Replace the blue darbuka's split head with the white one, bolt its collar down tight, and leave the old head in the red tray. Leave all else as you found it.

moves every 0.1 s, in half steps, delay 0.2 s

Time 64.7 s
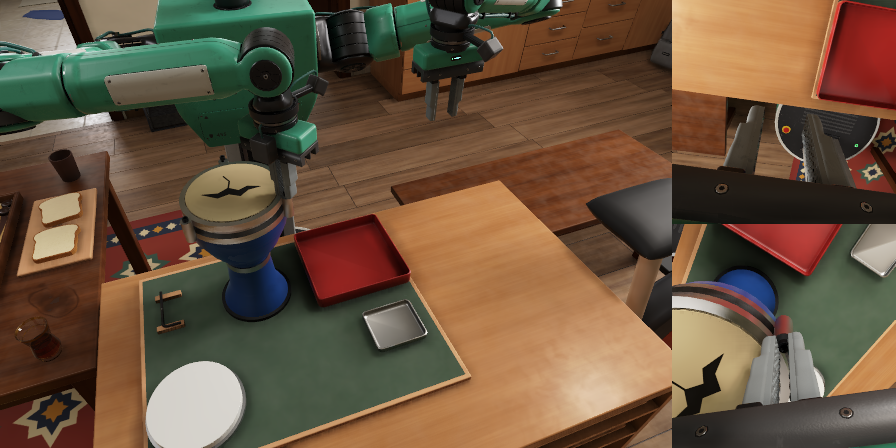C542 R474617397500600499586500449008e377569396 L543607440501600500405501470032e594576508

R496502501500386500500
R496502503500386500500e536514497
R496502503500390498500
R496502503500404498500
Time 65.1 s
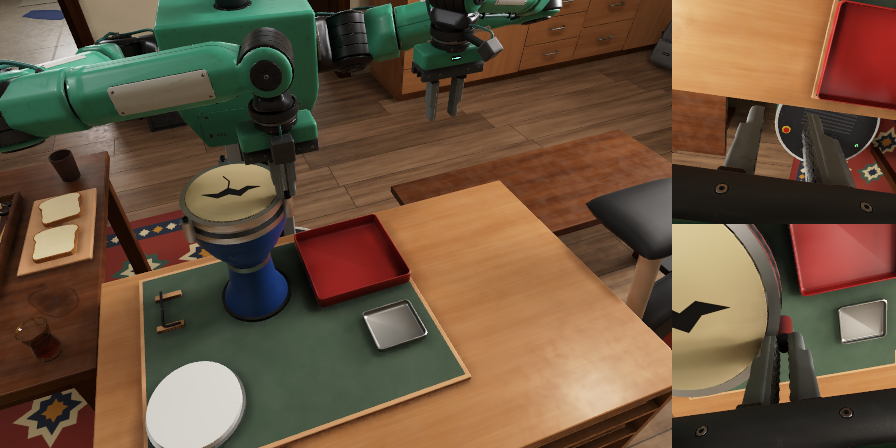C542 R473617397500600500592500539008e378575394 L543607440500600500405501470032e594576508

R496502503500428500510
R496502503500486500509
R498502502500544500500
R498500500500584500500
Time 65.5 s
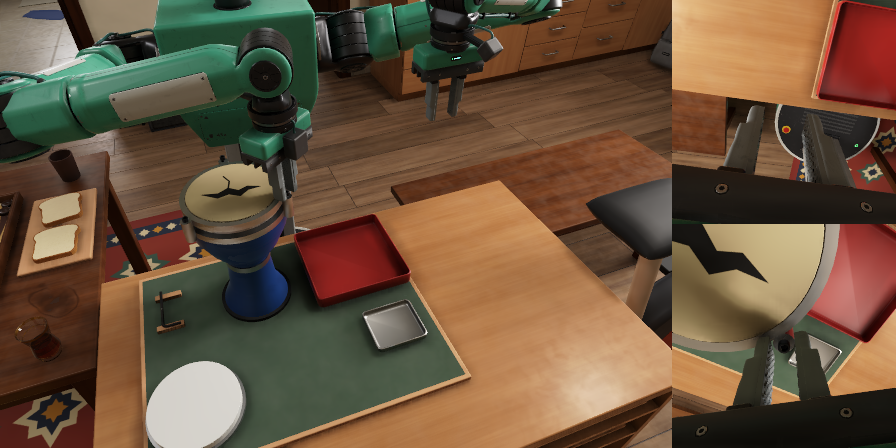C542 R473617397500600500554500584018e378578393 L543607440501600500405501470032e594576508

R496500501500604500500e529472508
R496502501500612500500
R496500503502614500500
R496502503502614500500
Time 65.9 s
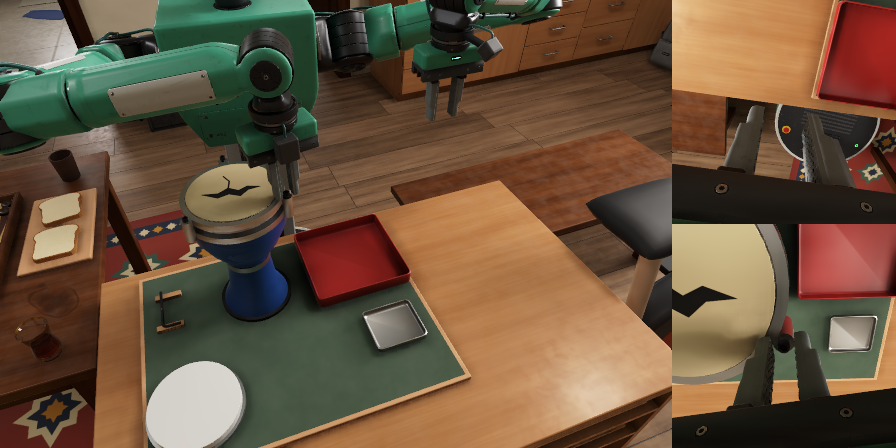C542 R473617397500600500593500536017e378575394 L543607440500600500405501470032e594576508

R496502501500614500500e530468512
R496500501500614500500
R496500501500614500500
R498500500500612500500
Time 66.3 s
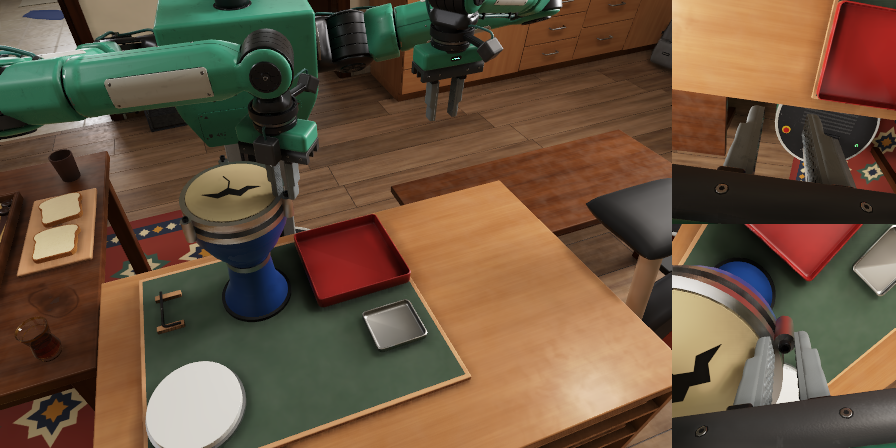C542 R473617397500600500589500455017e377570396 L543607440500600500405501470032e594576508

R498502500500612500500
R496500503500614500500e533464516
R496500503502614500500
R496500503500614500500
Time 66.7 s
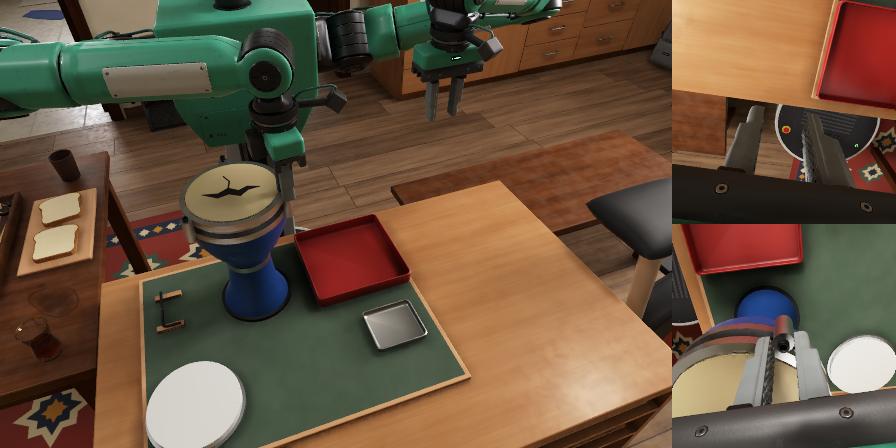C542 R474617396500600500528500404017e377565398 L543607440501600500405501470032e594576508

R496502501500614500500
R496502501500614500500e537462519
R498500500500612500500
R498500502500612500500
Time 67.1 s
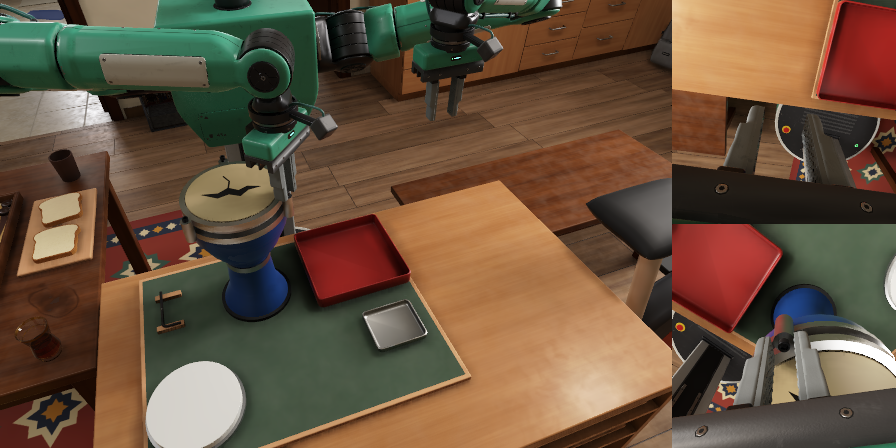C542 R473617396500600500447500415017e377558401 L543607440501600500405501470032e594576508

R496502503500614500500
R496502501500614500500e540462527
R496500501500614500500
R496500501500614500500
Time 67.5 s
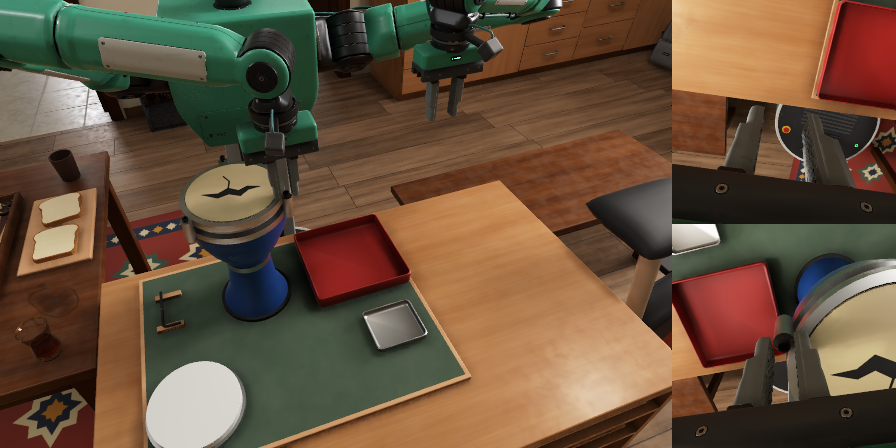C542 R473617397500600500402500481017e378550405 L543607440500600500405501470032e594576508

R496500501500612500500
R496502503502612500500
R496502503502610500500e551460535
R496500501500598502500
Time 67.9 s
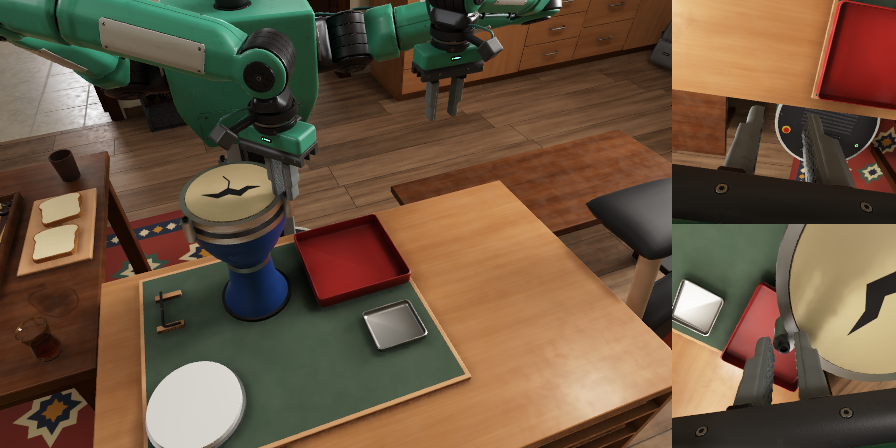C542 R473617396500600500420500560017e379542411 L543607440501600500405501470032e594576508

R498500500500578502500
R498502500500544500500
R496502501
hold
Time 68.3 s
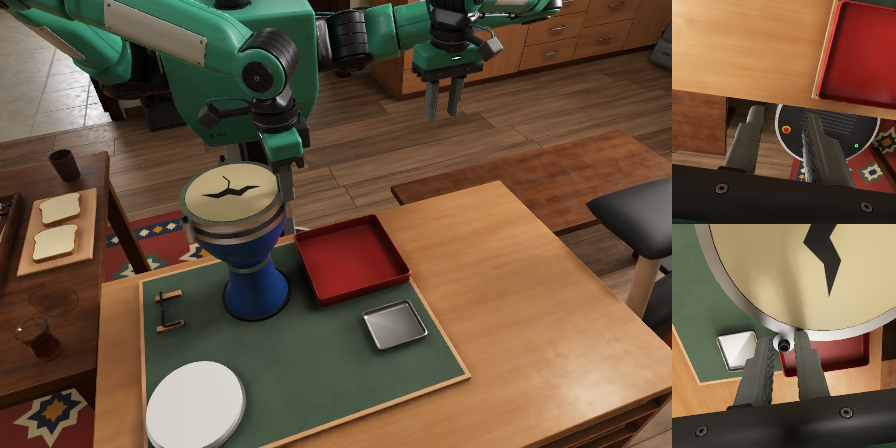C542 R474617396500600500472500596017e383534418 L543607440500600500405501470032e594576508

R496500501500500500500
R496500503
R496500503
R496500503500494500483
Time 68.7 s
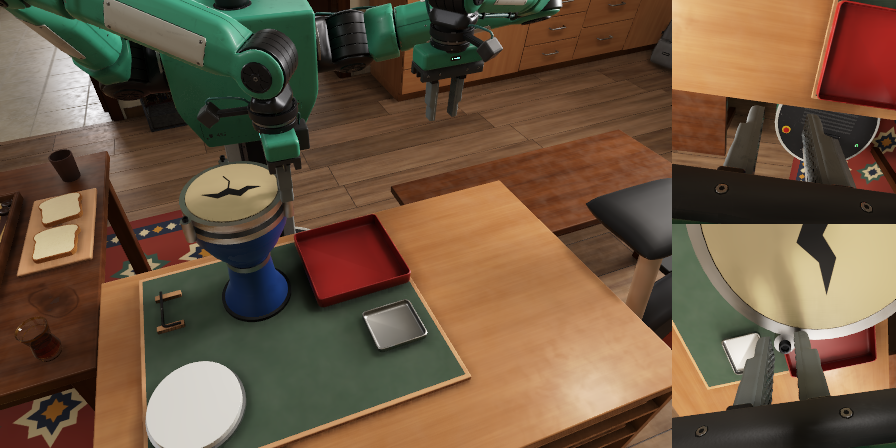C542 R473617396500600500475500597017e384533418 L543607440501600500405501470032e594576508

R496500501500470498500
R496500501500442498500
R496500501500414500500
R496500501498396500500
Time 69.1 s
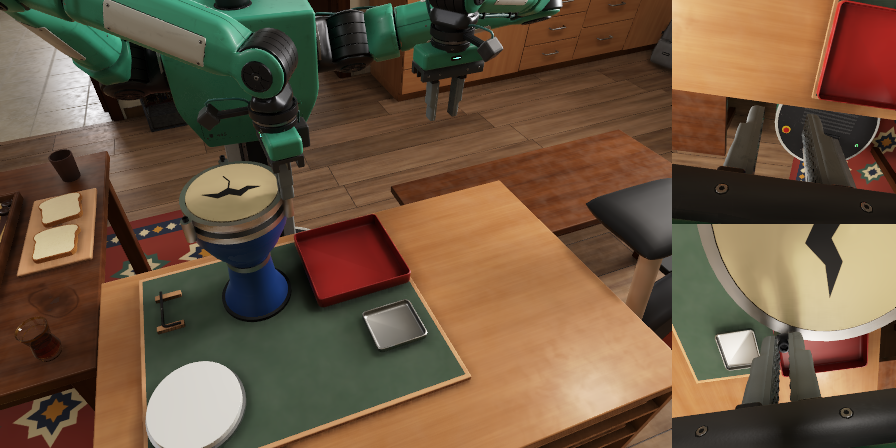C542 R473617396500600500461500592009e383534417 L543607440500600500405500470032e594576508

R496500503498388498500
R496500503500386498500
R496500503500386500500e524540472
R496500503500388500500
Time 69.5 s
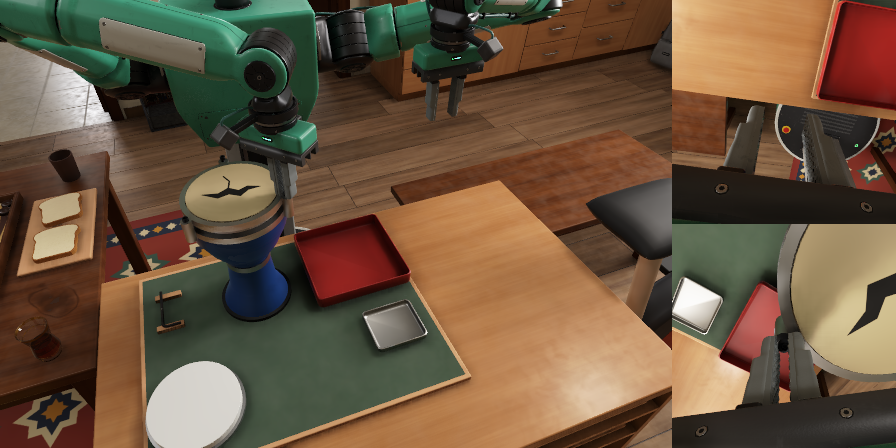C542 R473617396500600500408500540009e379542411 L543607440500600500405501470032e594576508

R496500503500388498500
R496500503500386498500
R496500503500386498500e530534482
R496500503500386500500
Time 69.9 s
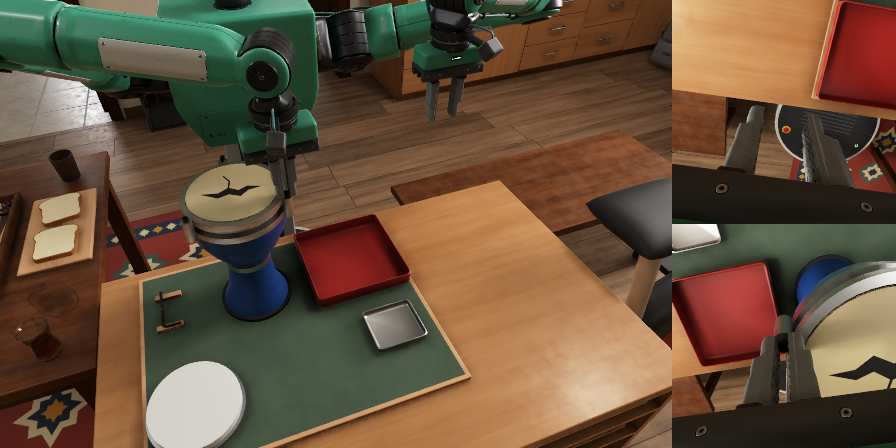C542 R474617396500600500409500460009e377551405 L543607440500600500405501470032e594576508

R496500503500386500500
R494500503500386500500
R494500503500388498500e533526489
R496500503500388498500
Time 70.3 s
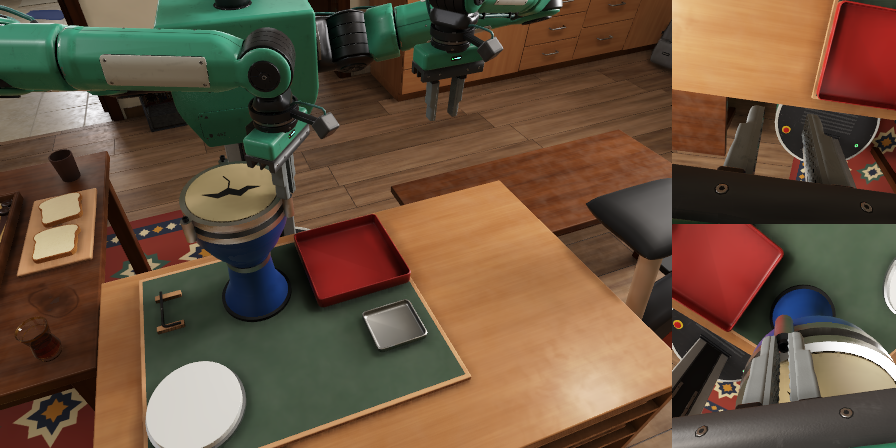C542 R474617397500600500469500405009e377558401 L543607440500600500405501470032e594576508

R496500503500386500500
R496500503500386500500
R494500501500386500500e535524491
R494500501500386498500
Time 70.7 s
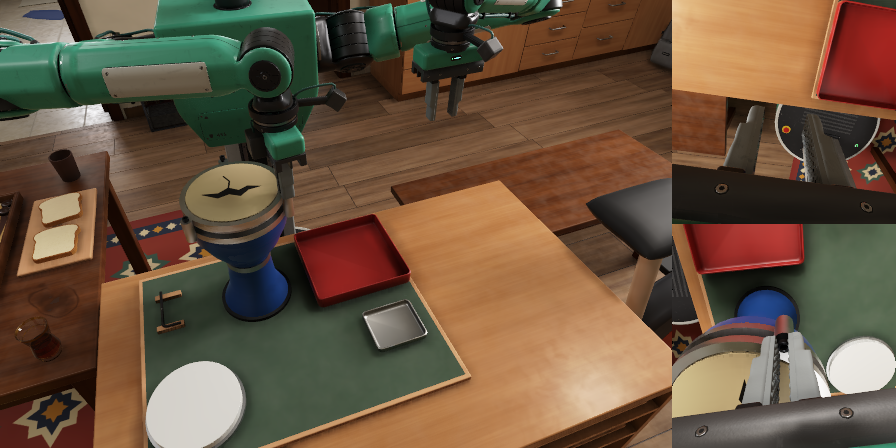C542 R474617397500600500549500413009e377565398 L543607440500600500405501470032e594576508

R496502503498388498500
R496502503498388500500
R496502503498386500500e538516497
R496502503500386500500
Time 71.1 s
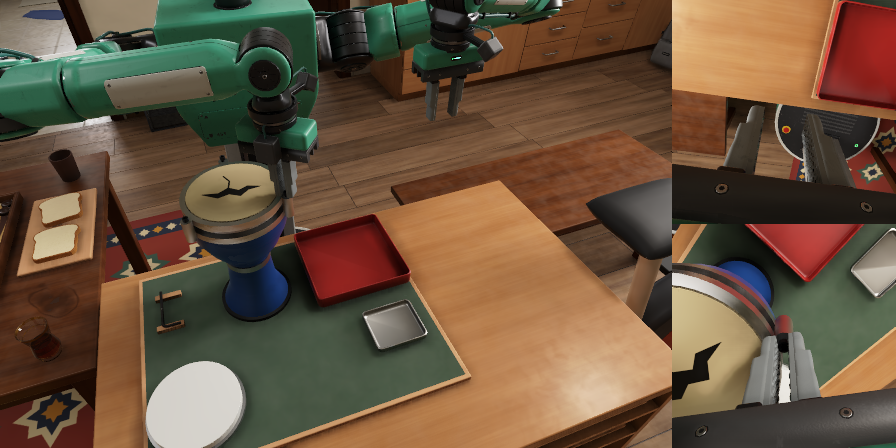C542 R474617397500600500594500467009e377571395 L543607440500600500405501470032e594575508

R496502503500386500500
R496502503500388500500
R496502503500402500500
R496502503500428500510
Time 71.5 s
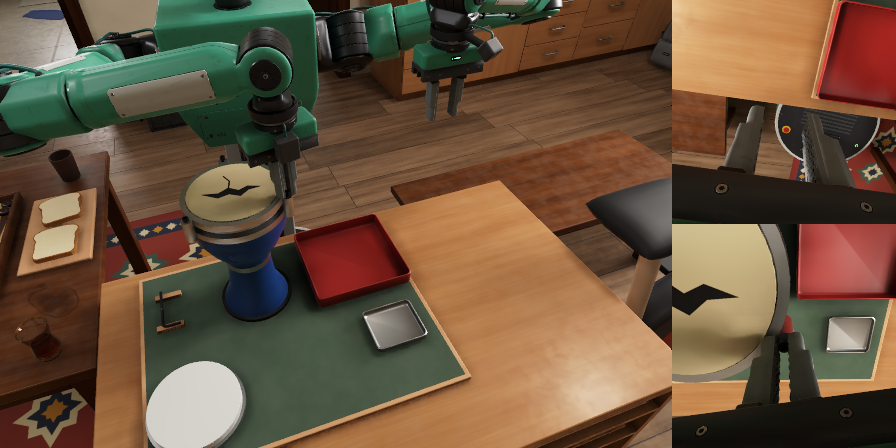C542 R474617397500600500583500556008e378576394 L543607440500600500405501470032e594576508

R496502503500486500509
R496502503500542500500e531482506
R496500501500584500500
R496500501500604500500
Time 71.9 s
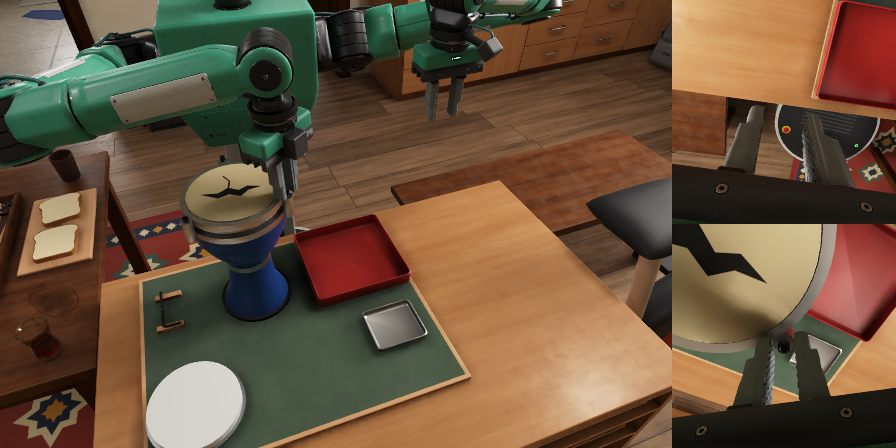C542 R474617397500600500561500579017e378579393 L543607440501600500404501470032e594576508

R496500501500612500500
R496500501500614500500
R496500501502614500500e530468510
R498502502502614500500
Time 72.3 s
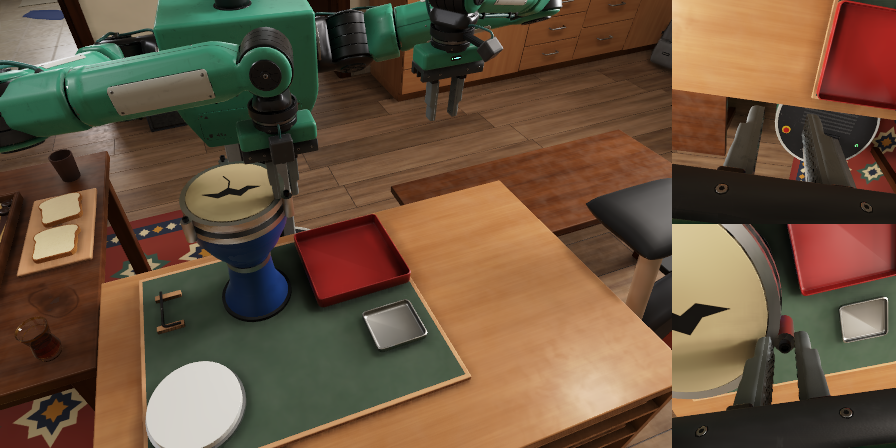C542 R473617397500600500599500517017e377575394 L543607440500600500405501470032e594576508

R496500503500614500500
R496502503500614500500
R496500501500614500500
R496502501502614500500e532468514
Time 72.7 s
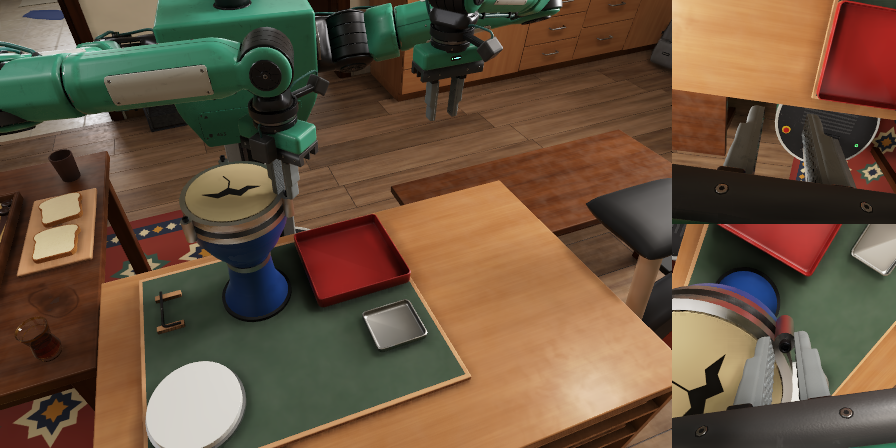C542 R473617397500600500579500438017e377569396 L543607440501600500405501470032e594576508

R496500501500612500500
R496500501500612500500
R498500502500614500500
R498502502500614500500e537464517
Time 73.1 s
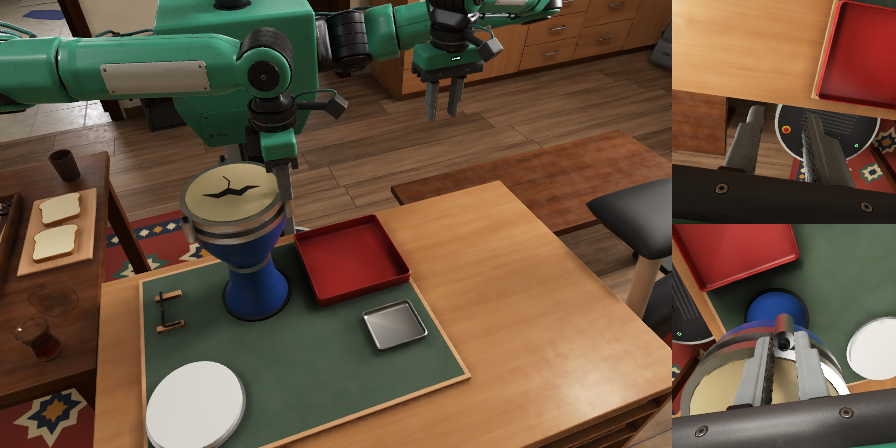C542 R473617397500600500508500400017e376563398 L543607440500600500405501470032e594576508

R498502500500614500500
R496500501500614500500
R496500503502614500500
R496502503500612500500e540462525
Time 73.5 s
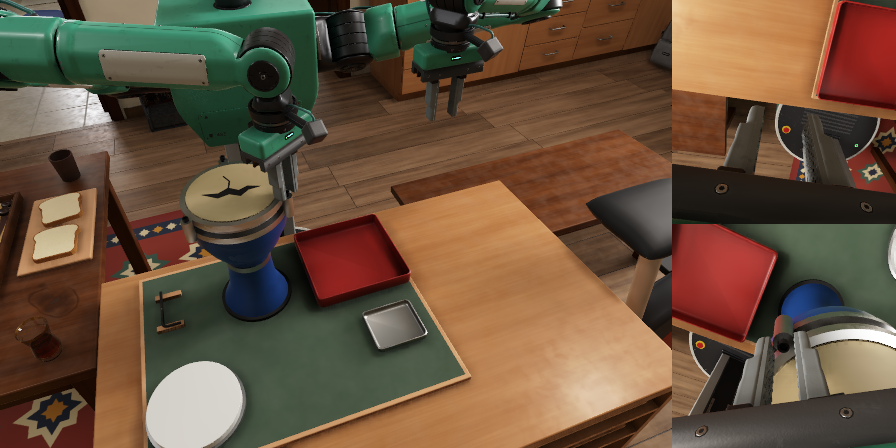C542 R473617397500600500431500428017e377556402 L543607440501600500405501470032e594576508

R496502501500612500500
R496500501500614500500
R496500501500614500500
R496500501500614502500
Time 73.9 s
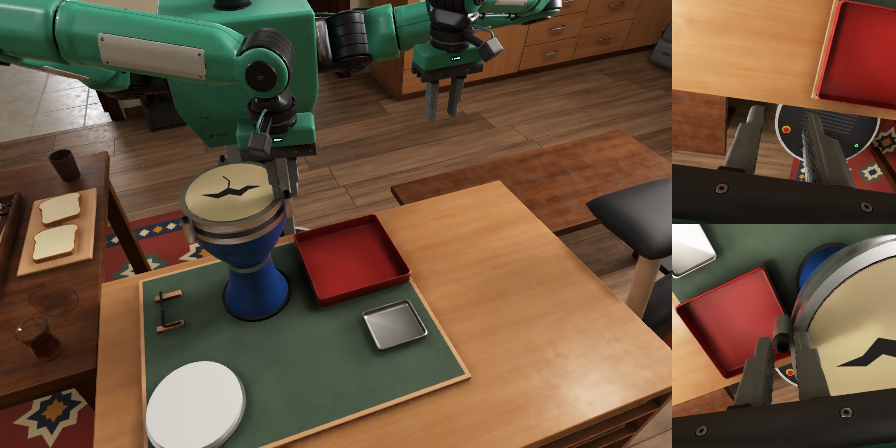C542 R473617397500600500400500491017e378549406 L543607440501600500405501470032e594576508

R496502501502614502500e551458533
R498502500500610500500
R498500500500596500500
R496500503500576500500
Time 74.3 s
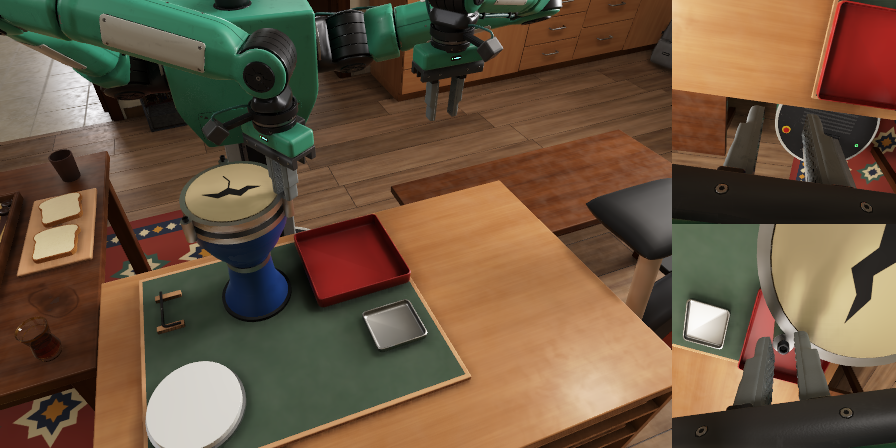C542 R473617396500600500434500575017e380540412 L543607440501600500405501470032e594576508

R496500501500544500500
R496502501500516500500
hold
hold
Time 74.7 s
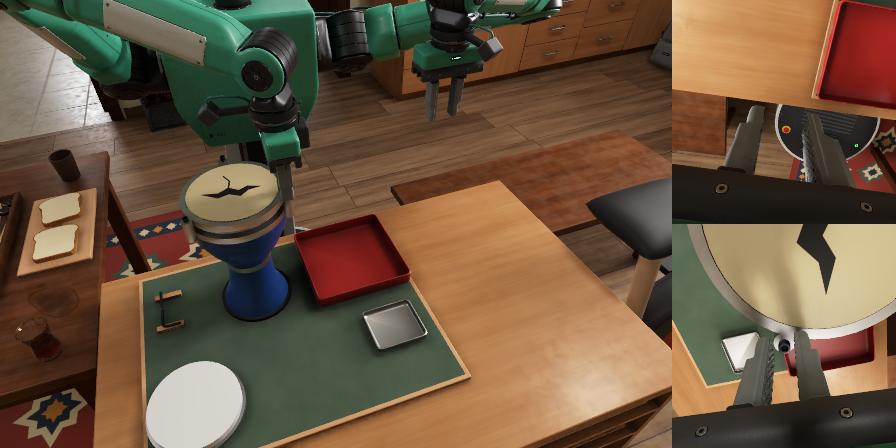C542 R473617396500600500473500596017e383534417 L543607440501600500405501470032e594576508

R496500503
R497500505500494500483
R496500503500470500500
R496502503500442500500
R496502503500414498500
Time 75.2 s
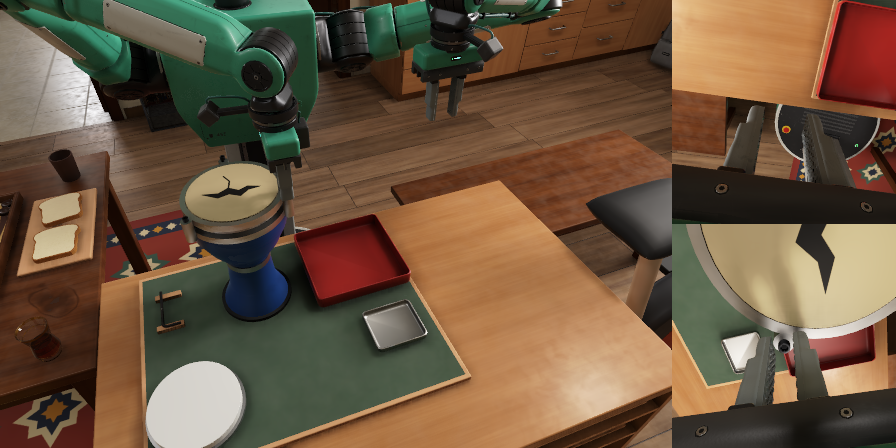C542 R473617397500600500473500596009e383534417 L543607440501600500405501470032e594576508

R496502503500396498500
R496502503500388498500
R496502503500386500500
R496502503500386500500e525538474
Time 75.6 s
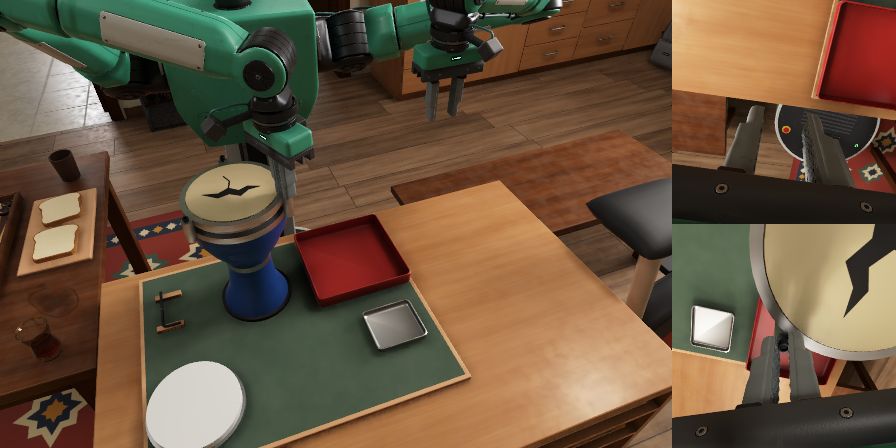C542 R473617397500600500432500574009e380540412 L543607440500600500405501470032e594576508

R496502503500386498500
R496502503500386498500
R494502503500388498500
R494502503500388500500
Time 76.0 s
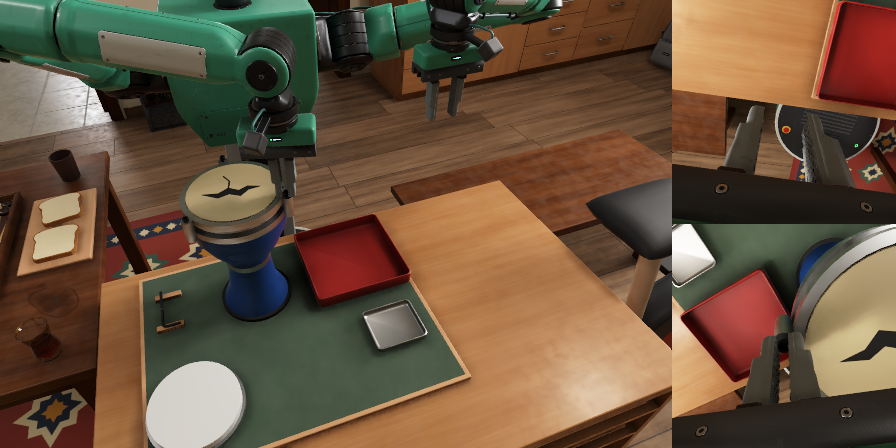C542 R474617396500600500400500500009e378549406 L543607440500600500405501470032e594575508

R494502503500386500500e532532485
R496502503500386500500
R494502503500386500500
R494502503500386500500
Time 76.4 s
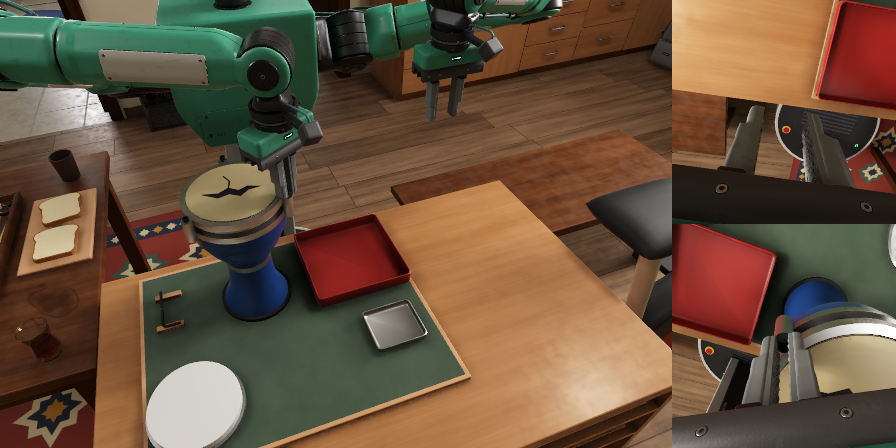C542 R474617397500600500441500419009e377557401 L543607440500600500405501470032e594576508

R494502503500386500500e535526489
R494502503500388500500
R494502503500388500500
R494502503500386500500
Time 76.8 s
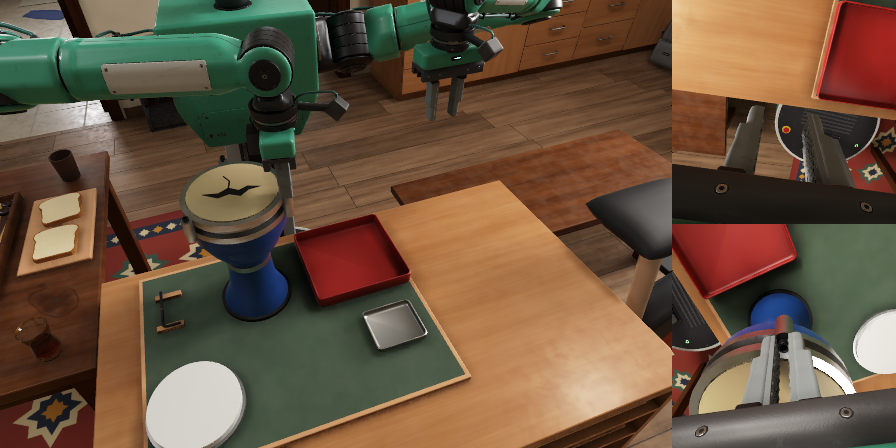C542 R474617397500600500520500402009e377564398 L543607440500600500405501470032e594576508

R494502503500386500500
R496502503500386500500e538520495
R496502503500386500500
R496502503500386500500
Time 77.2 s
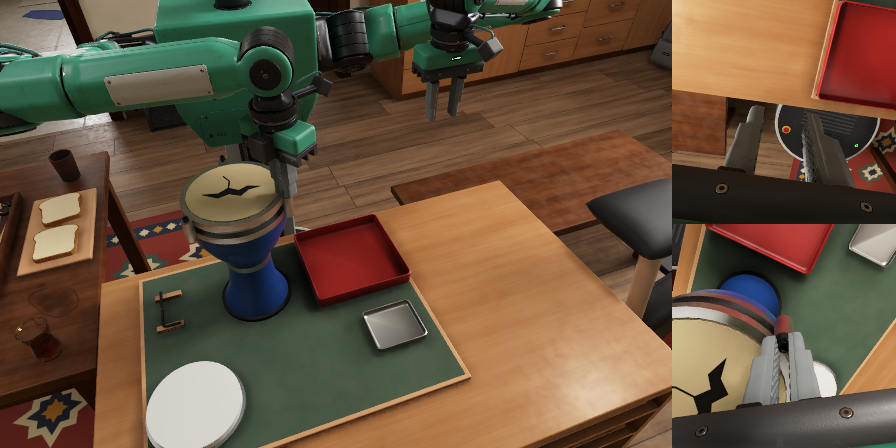C542 R474617397500600500586500448009e377570396 L543607440500600500405501470032e594576508

R496502503500386500500
R496502503500386498500e536514497
R496502503500390498500
R496502503498404500500
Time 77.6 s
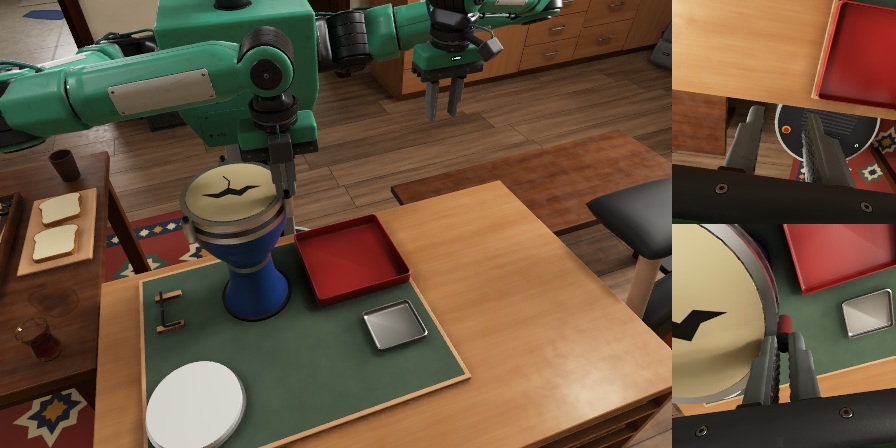C542 R474617397500600500596500529009e378576394 L543607440500600500405501470032e594576508

R496502503498424500510
R496502503500456500508
R496502501500488500500
R496500501500524500500
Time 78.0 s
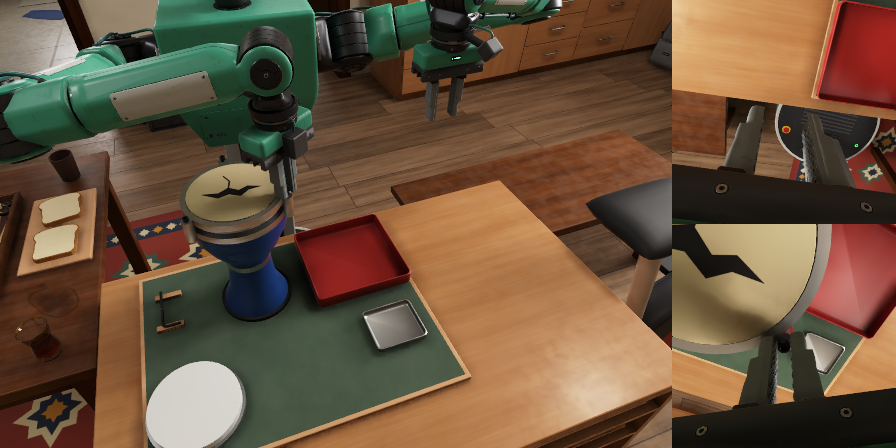C542 R474617397500600500555500584019e378579393 L543607440501600500404501470032e594576508

R498498502500554500500
R496498503500580500500
R496498503500598500500
R496496501500608500500e530468510
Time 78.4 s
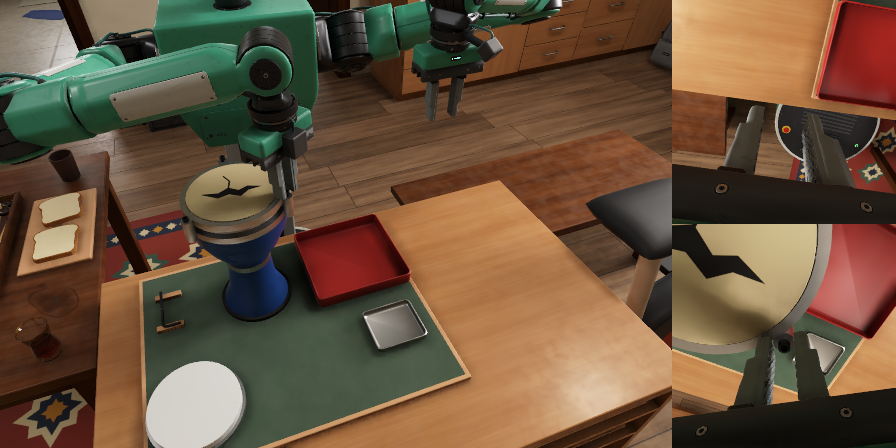C542 R474617397500600500565500576017e378578393 L543607440501600500405501470032e594576508

R496496501502610500500
R496496503502610500500
R498498500500608500500
R498496500500608500500
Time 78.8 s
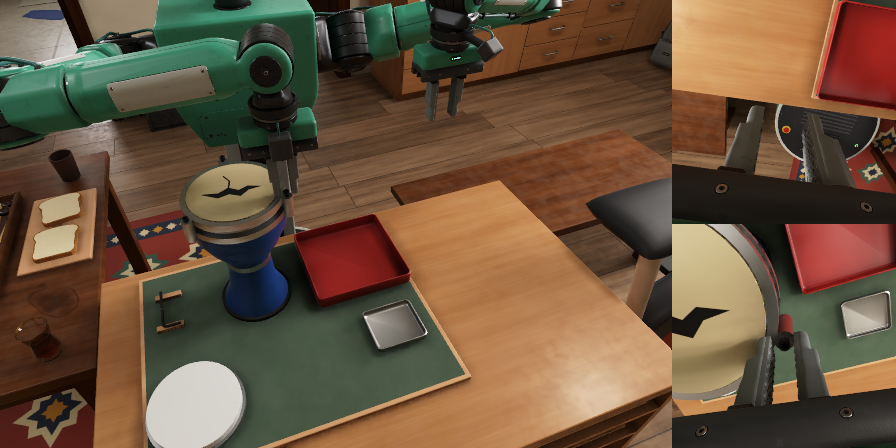C542 R473616397500600500599500511017e378573395 L543607440501600500405501470032e594576508

R496498503500610500500e530468512
R496498503500610500500
R496498503500608500500
R498496500500608500500
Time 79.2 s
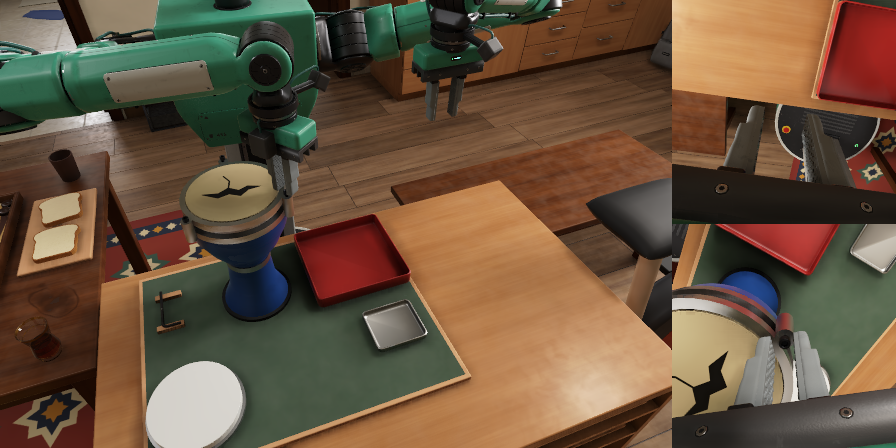C542 R474615397499600500577500437017e377568397 L543607440501600500405501470032e594576508

R494498501502604500505e531464516
R479500495500582500500
R460500490500556500500
R436500479500542498500
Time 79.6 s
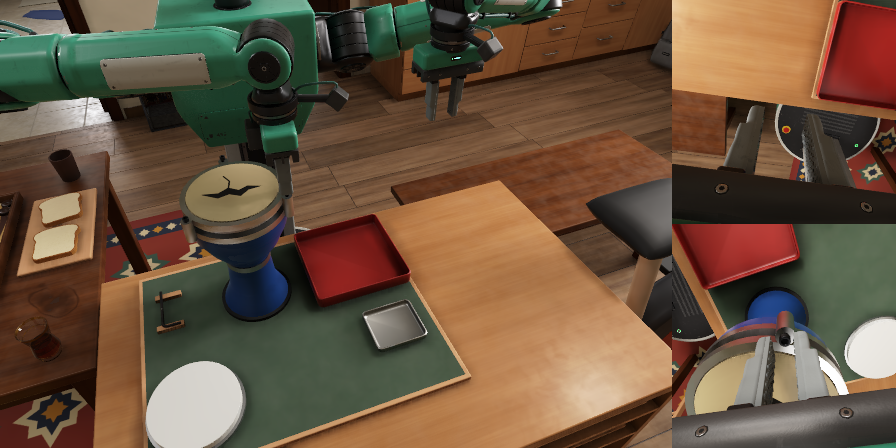C542 R473614397500600501510501401022e377562399 L543607440501600500405501470032e594576508

R417500471500538500500
R402500466500538500500
R398500464500538500500
R400502466500538500500
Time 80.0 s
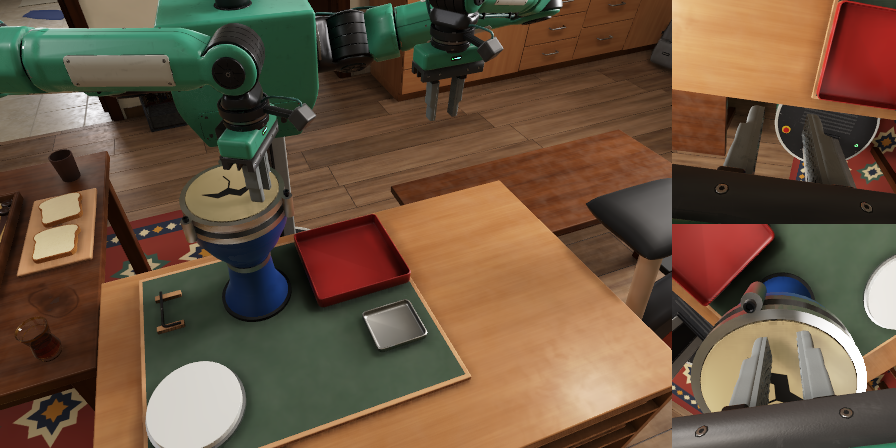C542 R462614393500600500474500403022e365560401 L543607440500600500404500470032e594576508

R409502469500538500500
R428502476500538502500e474490514
R451500483500542502500
R475502493500566500500
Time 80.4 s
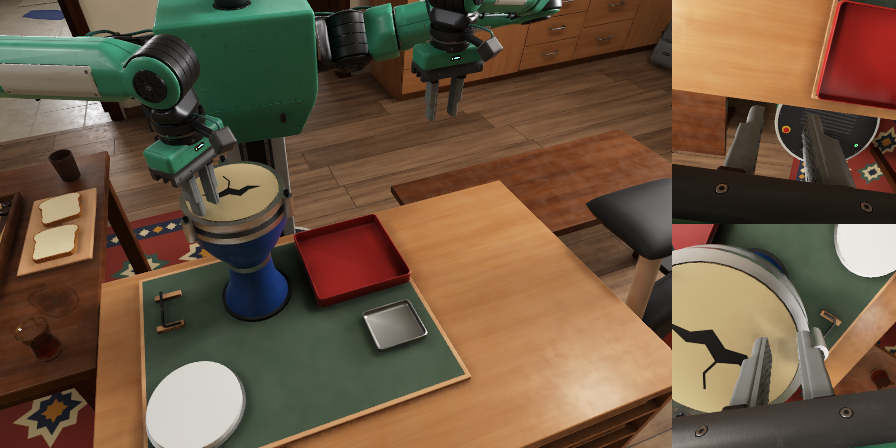C542 R444614386501600500451501413022e346562404 L543607440500600500405500470032e594576508

R490504499500592500500
R496506501500606502500e535462505
R498506500500602500500
R498502502500564500500
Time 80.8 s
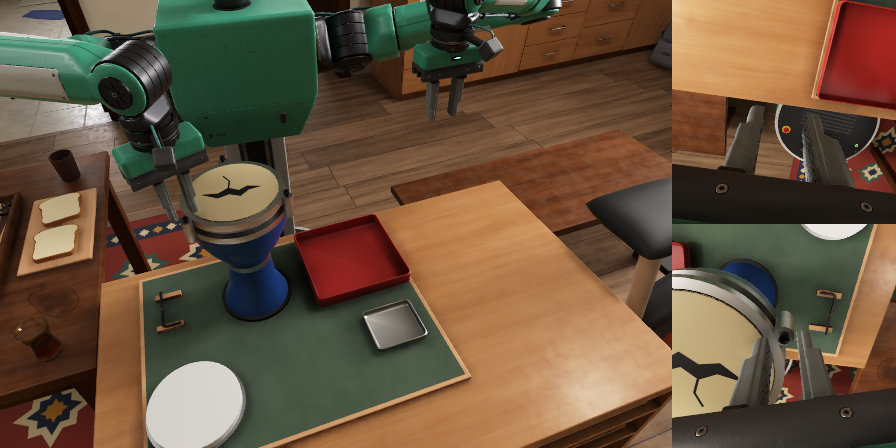C542 R435614383501600500420501440022e341559407 L543607440500600500405500470032e594576508

R496502503500524500500
hold
hold
R498502500500544500500
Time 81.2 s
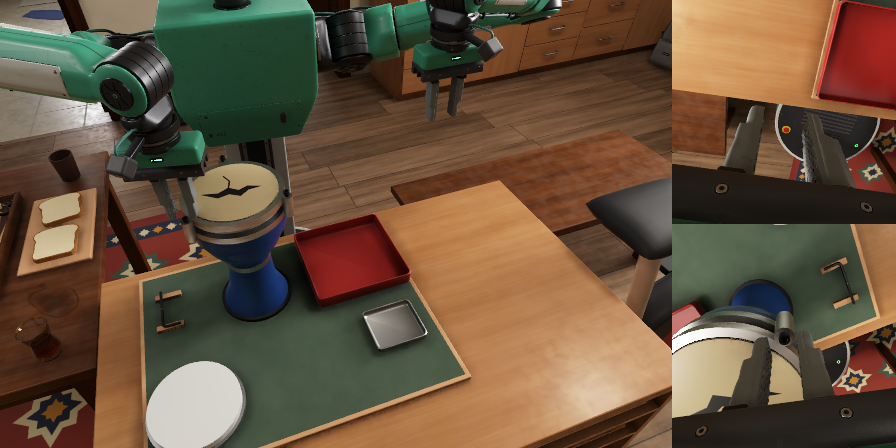C542 R435615383500600500400500494022e342555409 L543607440501600500405501470032e594576508

R498504500500588500500
R496506503500608500500e538460509
R496506503500608500500
R496504501500608500500
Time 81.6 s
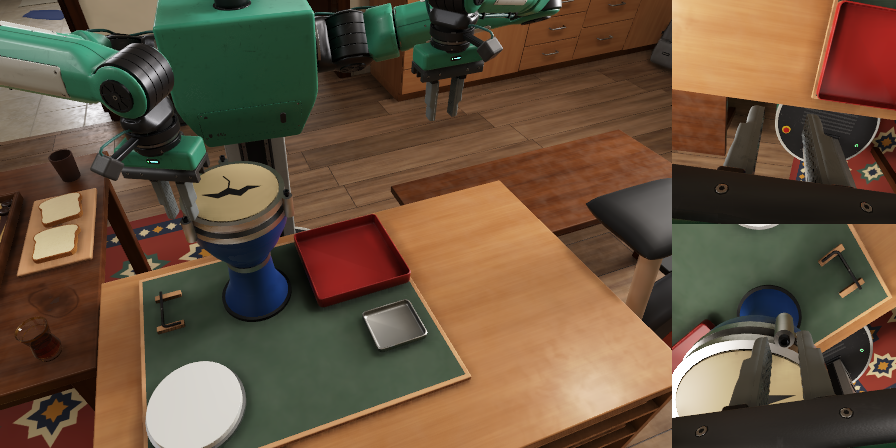C542 R435615383500600500403500525022e343553410 L543607440501600500404501470032e594576508

R496506501502606500500
R496506501500592500500e542464510
R496506503500572500500
R498502502500540500500
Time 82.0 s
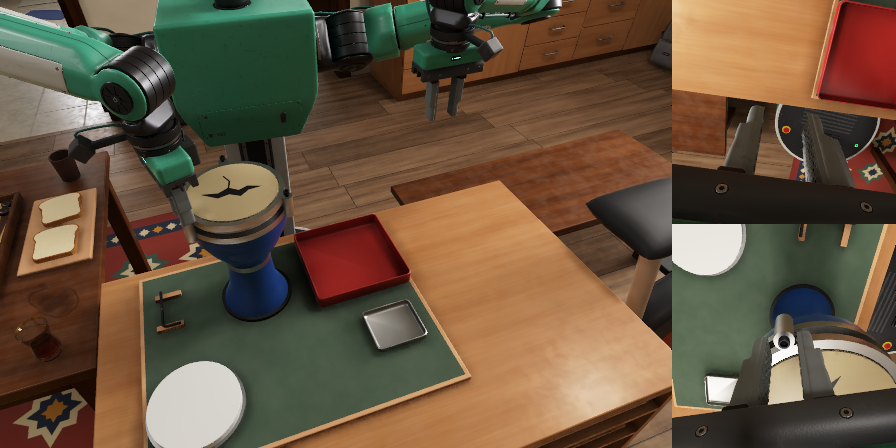C542 R435616383500600500450500586022e344547413 L543607440501600500405501470032e594576508

hold
hold
R496502501
hold
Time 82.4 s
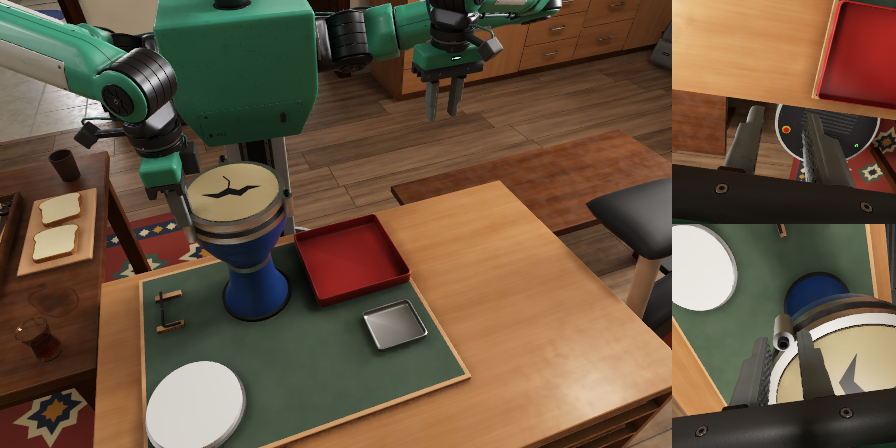C542 R435617383500600500481500598022e346544415 L543607440500600500405501470032e594576508

R496502501
R496504501
hold
hold
R496502503500502498478
